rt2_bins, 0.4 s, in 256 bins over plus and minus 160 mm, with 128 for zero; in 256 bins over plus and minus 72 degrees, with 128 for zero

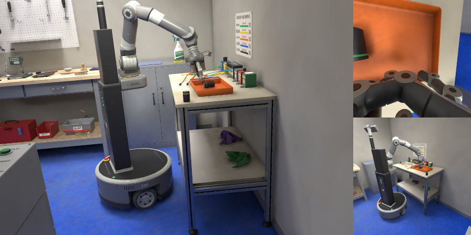R 378 -516 945, 7 -34 -94, -33 -90 29, 16, tips 0 -17 167, 30 -53 61, 0 22 178, -30 -54 60. Base. Camera -406 -2128 1274, 33 89 -30, 93 -37 -8

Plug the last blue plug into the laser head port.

0 126 124 118 128 128 128 227 128 128 128 128 128 128 128 128 128 128 128 128 128 128 128
